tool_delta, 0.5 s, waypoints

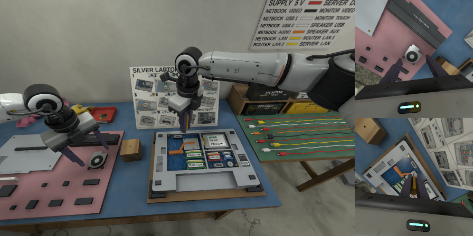R 31 393 341, 0 100 0, 65 0 76, 17. L -319 446 252, 0 100 0, 66 0 75, 82. Base. Head 0 45. Camera 1335, 0 71 71, 100 0 0

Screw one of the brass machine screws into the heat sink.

R500500509500500500483 L500500500 B500500500
